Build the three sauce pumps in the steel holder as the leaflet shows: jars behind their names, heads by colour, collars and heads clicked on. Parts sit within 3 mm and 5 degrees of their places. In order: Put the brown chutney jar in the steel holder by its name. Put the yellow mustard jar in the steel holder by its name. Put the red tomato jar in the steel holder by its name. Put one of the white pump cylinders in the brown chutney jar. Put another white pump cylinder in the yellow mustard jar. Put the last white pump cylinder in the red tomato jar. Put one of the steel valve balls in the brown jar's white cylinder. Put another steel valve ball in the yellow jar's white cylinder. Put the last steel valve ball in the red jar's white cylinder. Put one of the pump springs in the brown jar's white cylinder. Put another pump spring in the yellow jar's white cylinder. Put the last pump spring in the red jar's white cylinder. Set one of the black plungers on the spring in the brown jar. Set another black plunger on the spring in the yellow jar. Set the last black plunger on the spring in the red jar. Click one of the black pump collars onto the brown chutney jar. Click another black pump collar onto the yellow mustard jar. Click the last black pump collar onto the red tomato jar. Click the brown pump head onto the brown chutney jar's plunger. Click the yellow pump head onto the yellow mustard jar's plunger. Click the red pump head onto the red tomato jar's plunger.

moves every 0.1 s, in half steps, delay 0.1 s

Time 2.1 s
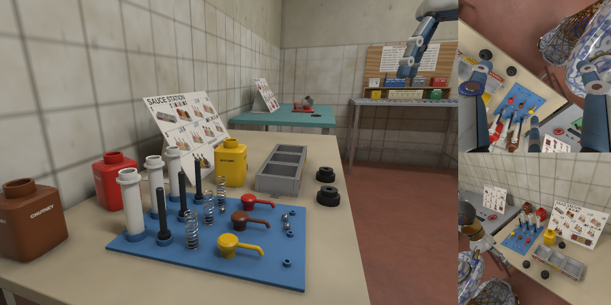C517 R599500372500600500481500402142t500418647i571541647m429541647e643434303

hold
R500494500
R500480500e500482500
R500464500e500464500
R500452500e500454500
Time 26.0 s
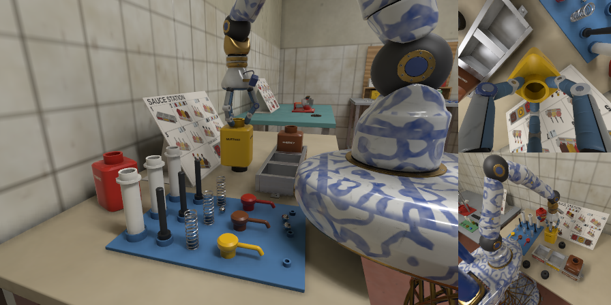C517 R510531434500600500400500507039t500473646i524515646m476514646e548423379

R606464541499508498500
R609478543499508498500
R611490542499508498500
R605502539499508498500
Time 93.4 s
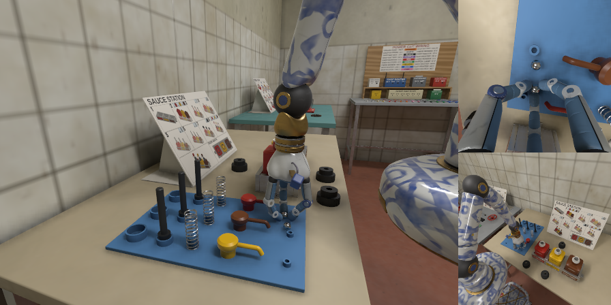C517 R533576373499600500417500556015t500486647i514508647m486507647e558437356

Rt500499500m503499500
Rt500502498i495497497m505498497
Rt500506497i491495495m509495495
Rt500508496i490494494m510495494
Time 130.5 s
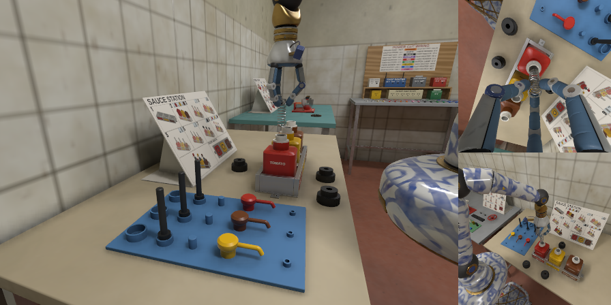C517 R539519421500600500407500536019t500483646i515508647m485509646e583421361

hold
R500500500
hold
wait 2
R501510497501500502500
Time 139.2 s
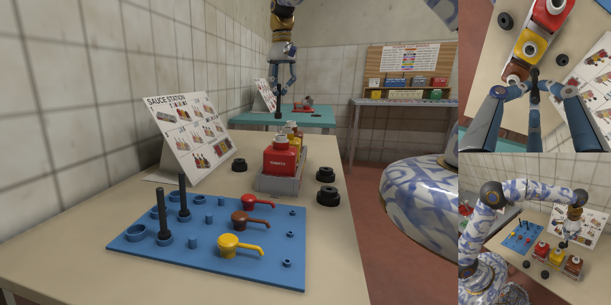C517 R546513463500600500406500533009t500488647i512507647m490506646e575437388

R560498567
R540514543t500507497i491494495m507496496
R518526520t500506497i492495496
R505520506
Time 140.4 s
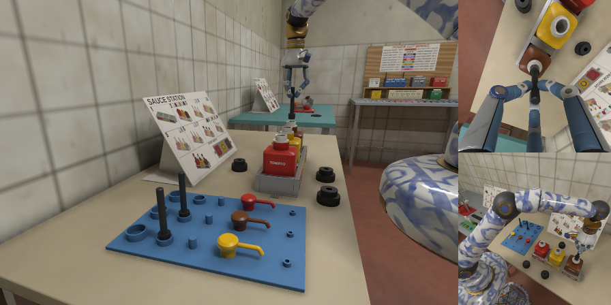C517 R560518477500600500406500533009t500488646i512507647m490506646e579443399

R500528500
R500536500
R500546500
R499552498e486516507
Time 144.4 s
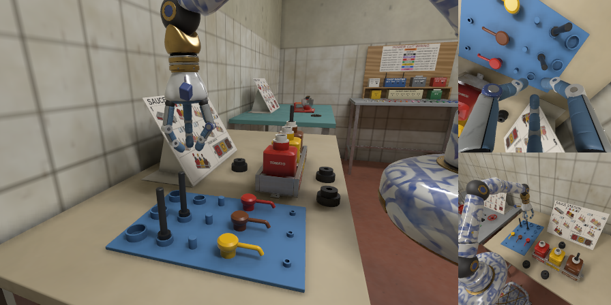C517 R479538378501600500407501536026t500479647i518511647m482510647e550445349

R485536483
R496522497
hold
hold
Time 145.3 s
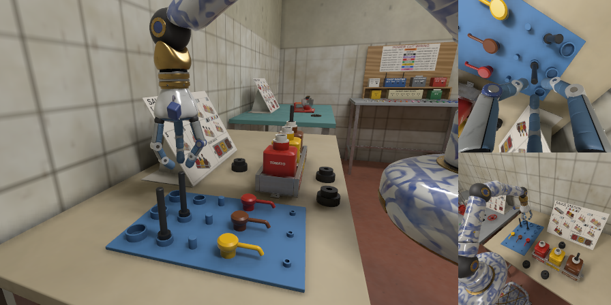C517 R476544374500600500407500536026t500479647i518511647m482510647e546450347

R500528500
R500544500
R502552499
R500546500
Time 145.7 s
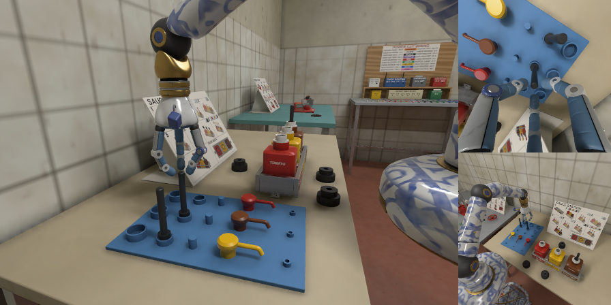C517 R476550374500600500407500536026t500479647i518511647m482510647e545452347

R500534500
R500516500
hold
R501500502
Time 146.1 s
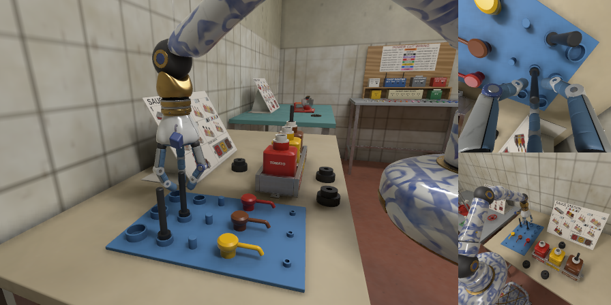C517 R476557374500600500407500536026t500479647i518511647m482510647e543455348

hold
R500500500
hold
Rt500506500i495497500m505498500
hold
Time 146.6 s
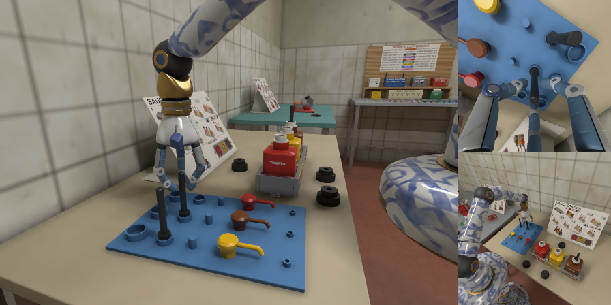C517 R476557374500600500407500536026t500479647i518510647m482510647e543455348

Rt500506500i495497500m505497500
Rt500506500i495497500m505497500
Rt500506500i495497500m505497500
Rt500501500i499499500m505497500
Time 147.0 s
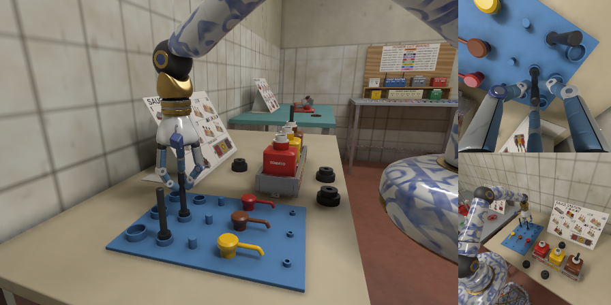C517 R476557374500600500407500536012t500487647i512507647m488507647e543455348

Rt500503499i496498498m503498499
Rt500506496i492495495m506496495
Rt500508496i490494495m508495495
Ri491495495
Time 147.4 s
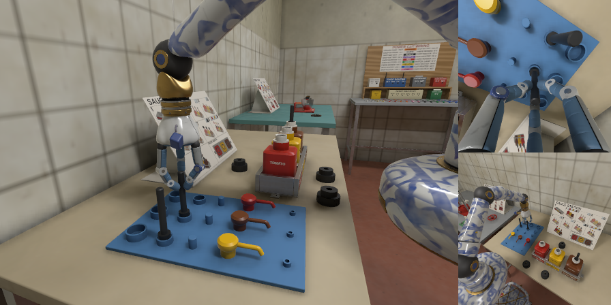C517 R476557374500600500407500536010t500488647i512507647m489507647e543455348

R500498500
R500494500
R500482500
R502466499
R511446510
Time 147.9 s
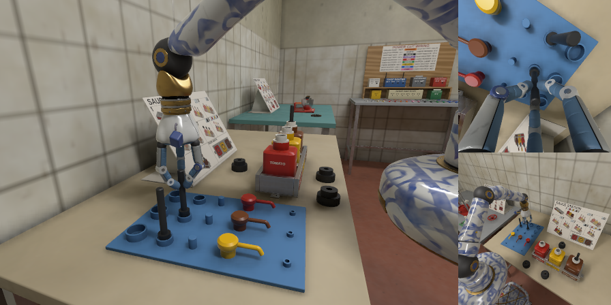C517 R476556374500600500407500536009t500488647i511506647m489507647e543454348

R529428528e529458501
R548426550e537448509
R561432564i490494495m509495495e544446519
R571442575t500508496i489494494m510494494e546448527
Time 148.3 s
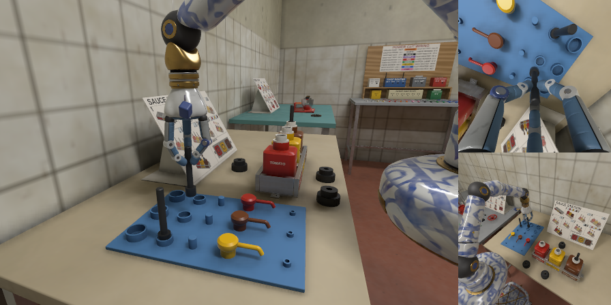C517 R481543380499600500407499536009t500488647i511506647m489507647e549446348

R577448578t500509495i488493493m511493493e547454529
R581452581e548458530
R582454585m510494494
R583456587t500509496
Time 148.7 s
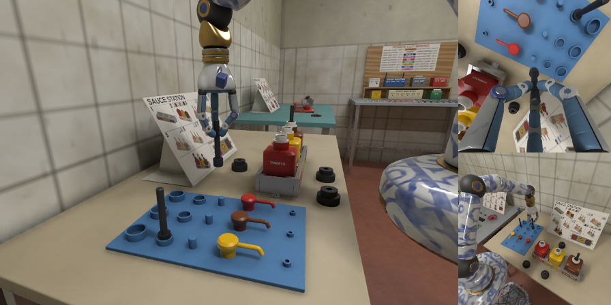C517 R497531396499600500406499535009t500488646i511506647m489506646e560435354

R586458588
R587460589
R587460589
R584462588
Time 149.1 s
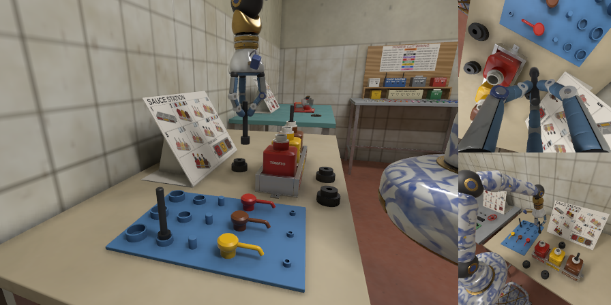C517 R515522414499600500406499535009t500488647i511506647m489506646e570429361

R583464587
R583466587
R582470585
R578478580
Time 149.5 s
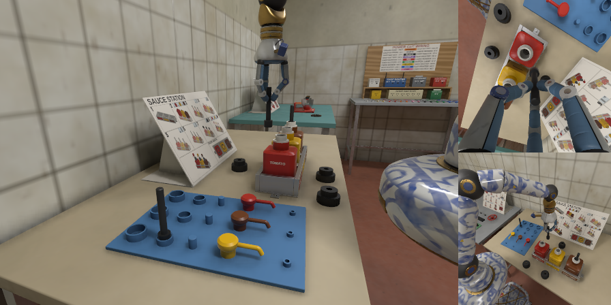C517 R533515432499600500406499535009t500488647i511506647m489506646e577426368

R573490574
R556504557
R532522534
R513524514
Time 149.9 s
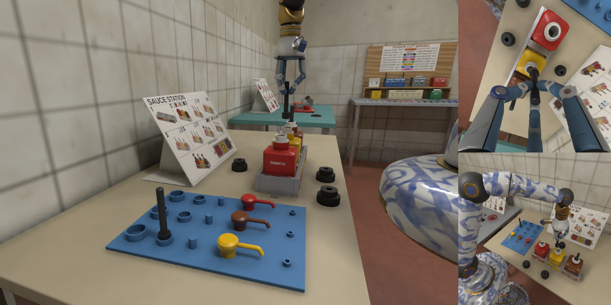C517 R548512448499600499406500535009t500488647i511506647m489506646e580427375

R504514503
hold
hold
hold
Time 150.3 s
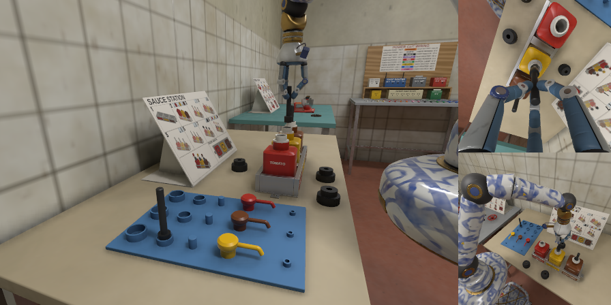C517 R550516449500600500406500535009t500488647i511506647m489506646e579428377

hold
R499510498
R500522496501500502500e492502497
R498528496
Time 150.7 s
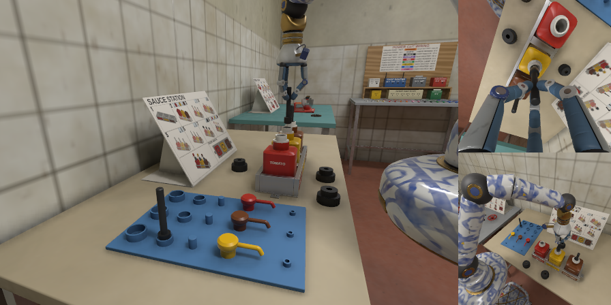C517 R550517449499600500406500535009t500488647i511506647m489506646e579428377

R499530498
R500546500
R500560500
R500554500
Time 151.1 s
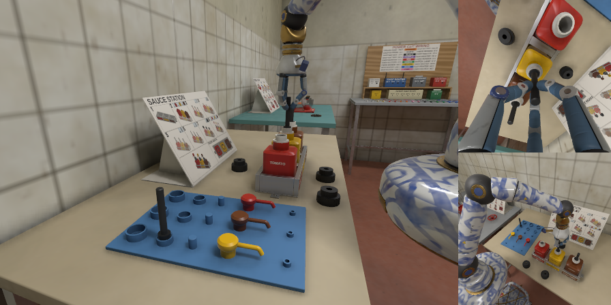C517 R549526449499600500406499535009t500488647i511506647m489506646e577430378

R500538500
R500518500
R500506500
hold
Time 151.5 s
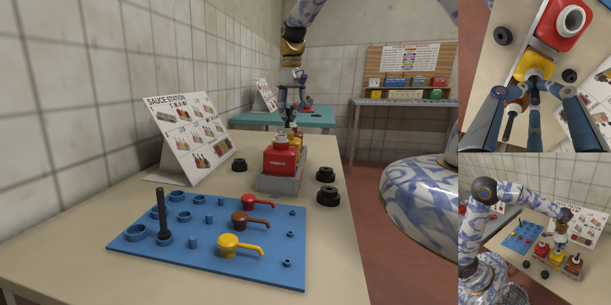C517 R549533449499600500407499535009t500488647i511506647m489506646e574432380

hold
R500498500t500507497i491495495m507495496
R500496500t500502499i497498499m502498499
Rt500499500i501500500m499500500
Rt500499500i501501500m499501500
Rt500498500i502501500m499501500
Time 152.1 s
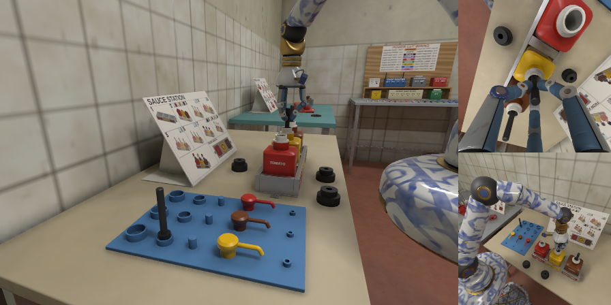C517 R549532449499600500407499535011t500487647i512507647m488507647e574432380

R500496500t500498500m498501500
R502478499t500494500i504503500m495503500
R498458496498500501500t500494500i505503500m495503500
R489440485
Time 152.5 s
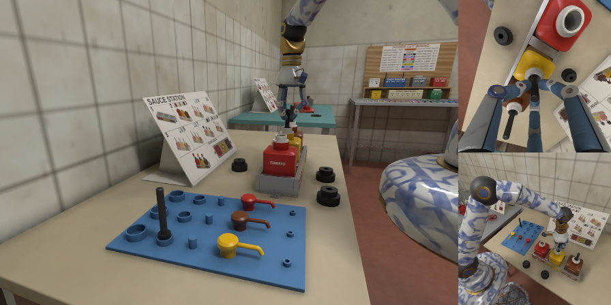C517 R549531449499600500407499535016t500484647i514508647m486508647e575432379

R474436468
R453456443
R435484420500498500500
R423502408
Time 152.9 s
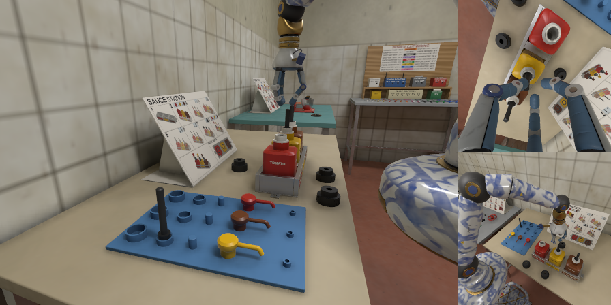C517 R544519442498600500407498535025t500479647i518510647m482510647e578427373

R419508404499498498500e481496451
R417512400
R416516398500498500500
R416518398
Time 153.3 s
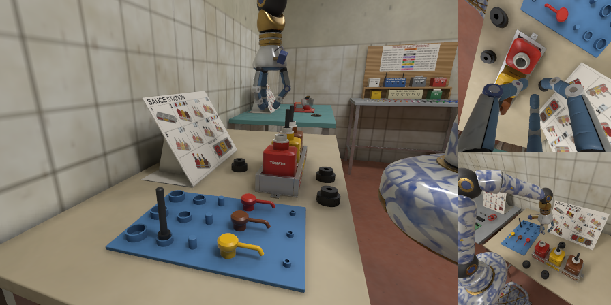C517 R527520422499600500406499534025t500479647i518510647m482510647e575426363

R413520397498498501500
R412522394
R413522395500498500500
R413522397500498500500
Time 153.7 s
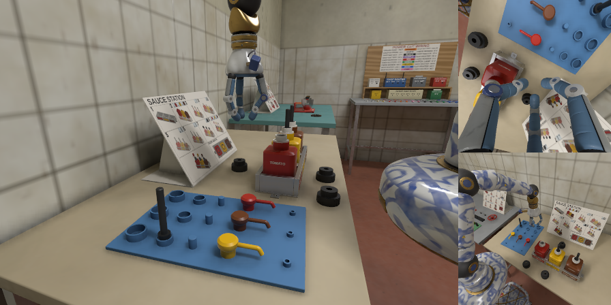C517 R509525400500600500406500533026t500479647i518510647m482510647e569428355

R414524399e453534458
R417526400498498501500
R420526401
R422528406501498502500
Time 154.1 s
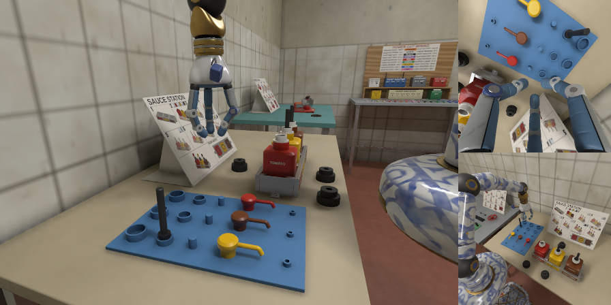C517 R491530379501600500405501532026t500479647i518510647m482510647e559435347

R425532412501498502500
R433538419
R443542432498498501500
R462542458
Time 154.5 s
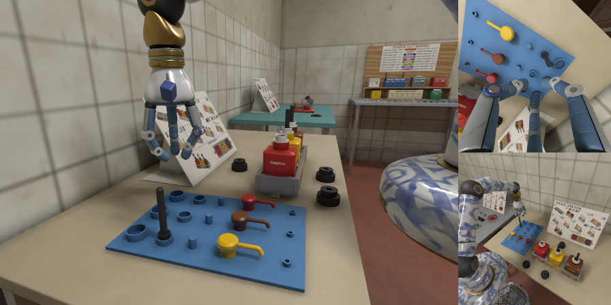C517 R475537360501600501405501531026t500479647i518510647m482510647e549446340

R482538482
R496522497
R501508502
hold
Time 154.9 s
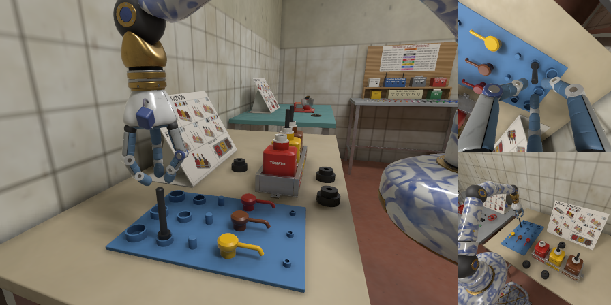C517 R470544354501600500405501531026t500479647i518510647m482510647e544453338

hold
hold
R500512500
R500528500
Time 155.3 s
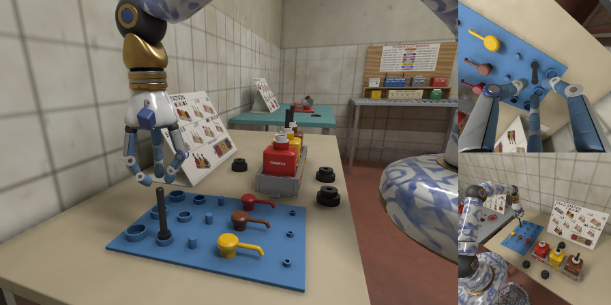C517 R470545354500600500405501530026t500479647i518510647m482510647e545453338

R500544500
R500552500
R500546500
R500532500
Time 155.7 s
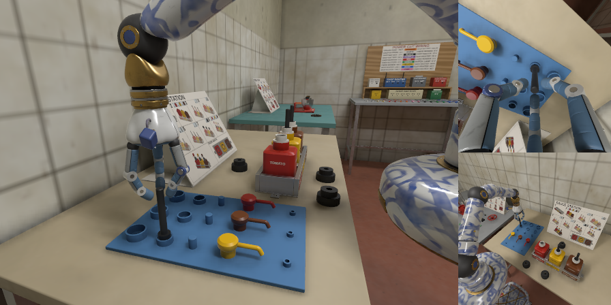C517 R470553354501600500405501531026t500479647i518510647m482510647e542456338

R501516502
R501506502
hold
hold
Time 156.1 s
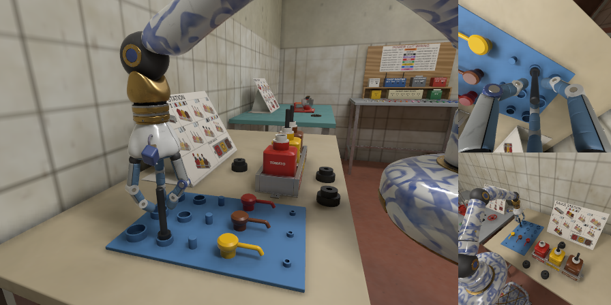C517 R470558354501600500405501531026t500479647i518510647m482510647e541458339

Rt500504500i496498500m503498500
Rt500506500i494497500m505497500
Rt500506500
Rt500506500i494496499m505497500
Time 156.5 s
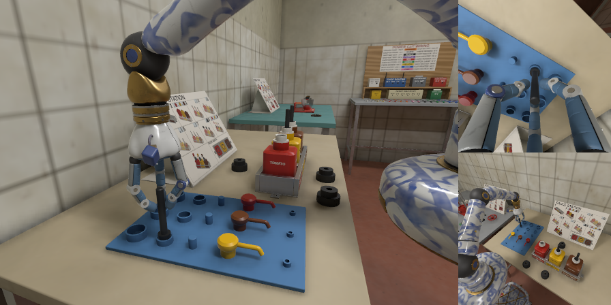C517 R470558354500600500405501531018t500484647i515509648m485509647e541458339

Rt500506500i494496499m505497500
Rt500501499i498499499
Rt500503499i498498499m501499499
R500500500t500506497i493495496m505497497
Rt500510496i489493494m509495495
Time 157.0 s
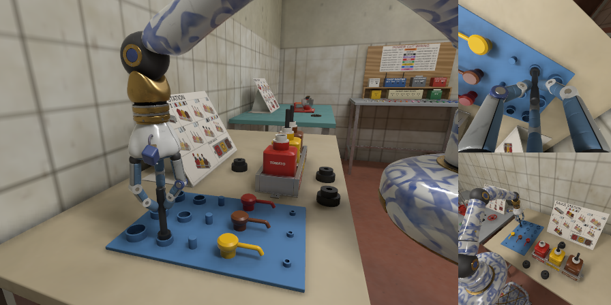C517 R470557354500600500405500531011t500486647i512508648m489507647e541458339

Rt500508496m508495495
hold
R500496500
R500490500
R500476500
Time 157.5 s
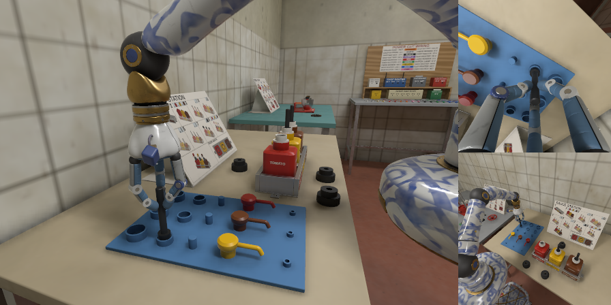C517 R470557354501600500405501531009t500488647i511507647m489506646e541458339

R504458503
R515436513e522464496
R528422527
R545424543
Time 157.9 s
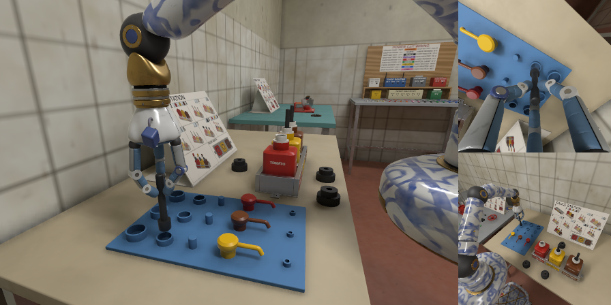C517 R471549355500600500405500531009t500488647i511507647m489506646e544453338

R559432558t500509496i489492493m510496495
R568440568i488491493m511496495
R574444571t500510495i487491492
R578450576
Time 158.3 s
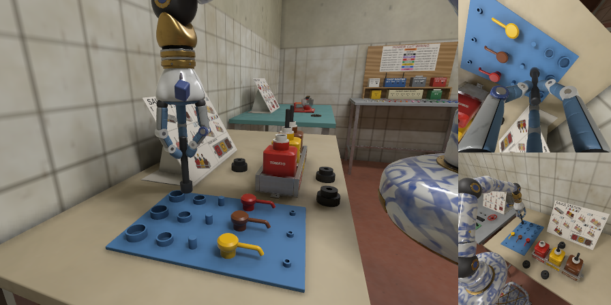C517 R482534366500600500405500530009t500488647i511507647m489505646e554440342

R581456577
R583458582m511496494
R584460584
R584462584
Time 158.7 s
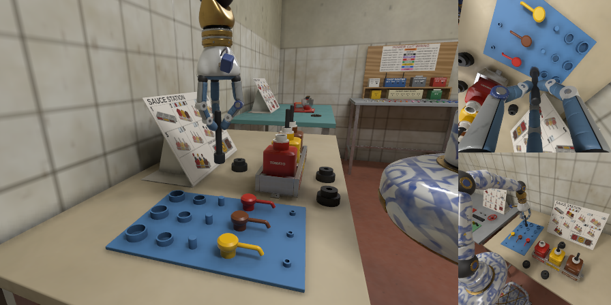C517 R499524382499600500405499530009t500488647i511507647m490506646e567429348

R586464583
R585466581
R582468580
R581472581
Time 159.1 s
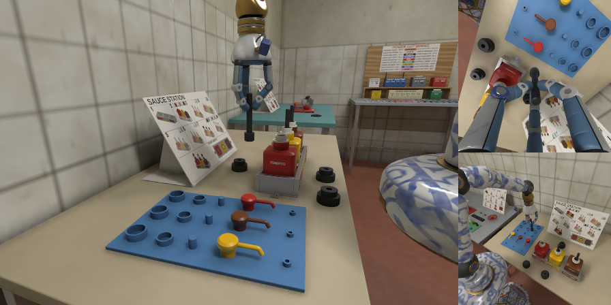C517 R517517399500600500405500530009t500488647i512507647m490506646e578423354

R580476579
R575486573e514498515
R563498563t500508496i488492493m510497496e505502515
R539516539501500497500t500507497i489492494m508498497
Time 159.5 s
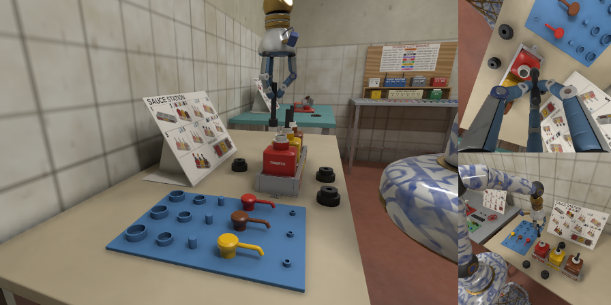C517 R533512416500600500405500530009t500488647i512507647m490506646e585421358

R520526519i490493494m507498497
R507520506
R500508500
Ri488493493m508497496
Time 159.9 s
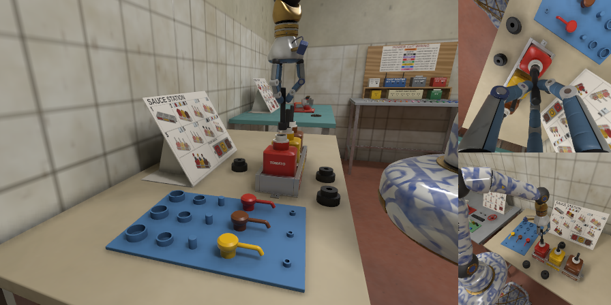C517 R539516421501600500405501530009t500488647i512506647m490507646e584421360

hold
Rm508496496
hold
Ri487493493
Rt501508496
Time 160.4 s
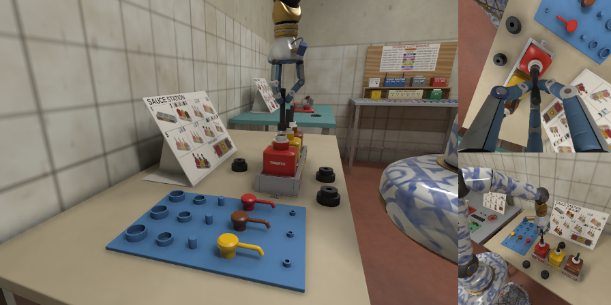C517 R539516421501600500405501530009t500488647i512506647m490507646e584421360

R500500500t501508496m509496495
R503508501499500503500t501508496
R503518501500500504500t501508496i486493492m509495495
R502522499500500504500t501508496
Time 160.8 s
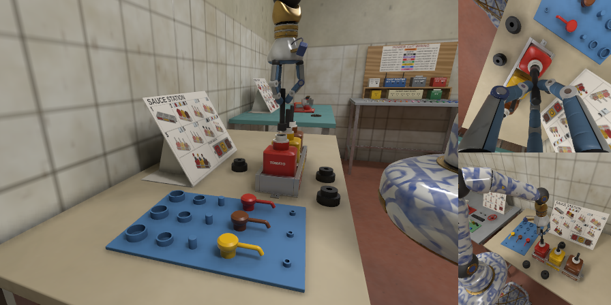C517 R539516421500600500405500530009t500489647i512507647m490507646e584421360

R500522500
R500528500
R500536500
R500546500
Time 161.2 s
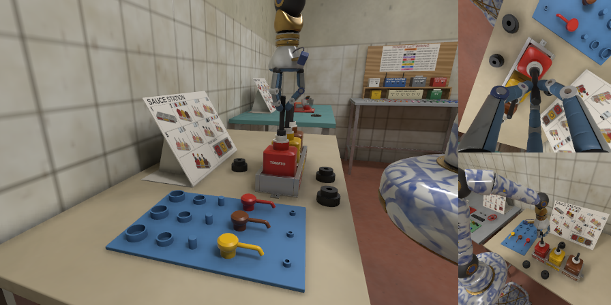C517 R539522421498600500405498530009t500489647i512507647m490506646e582422361

R500550500t501509496i485493492m510495495
R500542500t501509496
R501528502t501509496
Rt501508496
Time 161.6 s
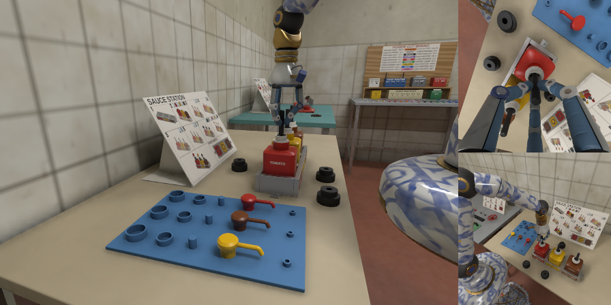C517 R539532421498600500405499530009t500489647i512507647m490506646e578425364

R500502500
hold
hold
Rt501504498i492496496m505497497
R500498500t500500501i499500500m501500500
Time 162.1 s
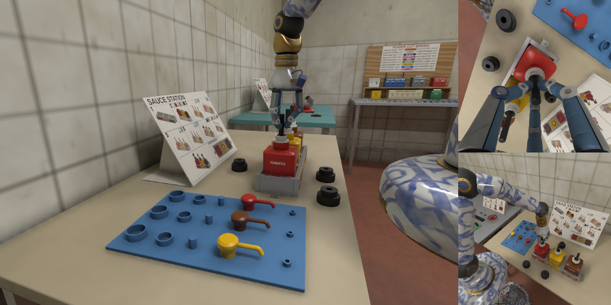C517 R539533421498600500405498530009t500489647i512507647m490507646e577425364

Rt500499500i501500500m499501500
Rt500499500i501501500m499501500
Rt500498499i501501499m498501499
R500496500t500497499i502501499m498501499
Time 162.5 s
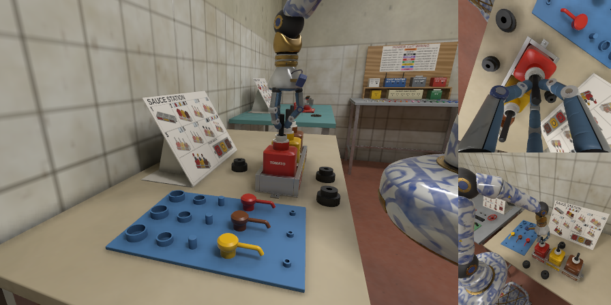C517 R539533421498600500405498530013t500487647i514508648m488507647e578425364

R500478500t500492499i506503499m493504500
R503456501t500487500i511506500m488506501
R517436503t500484500i514508500m485508501
R535430508t500486500m488507500
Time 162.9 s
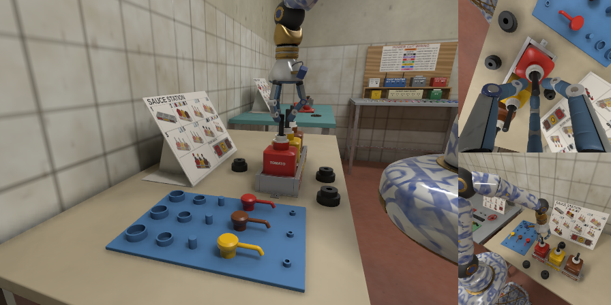C517 R540527421498600500405498530031t500476647i521512647m480512647e580424363

R572460517499498498500t500492500
R606502527
R617538531499498498500
R611560529500498496500m499500500
